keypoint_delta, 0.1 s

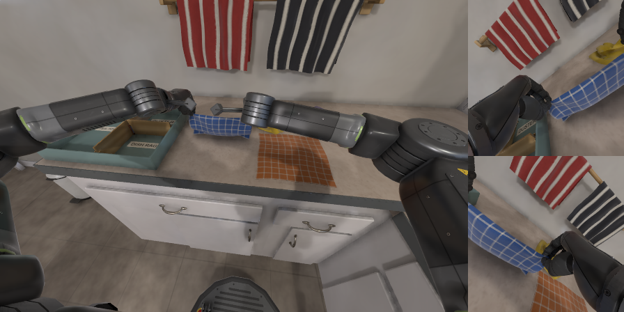R 52 310 512, 3 91 42, 6 -42 90, 0, tips 16 48 121, 19 60 125, 4 59 125, -12 54 122, -28 56 109. L -166 298 539, 8 91 41, -18 42 -89, 0, tips 17 -47 121, 21 -60 126, 4 -53 123, -12 -51 122, -27 -53 109. Base. Head 8 42. Camera 423, 0 70 72, 100 0 0

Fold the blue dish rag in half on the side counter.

R497504478500501499500501499t505531480i501476489m500490495r500500500l500501500 L497507476500500500500500500t504468479i499528487m501506497r500500500l500500500 B500500500
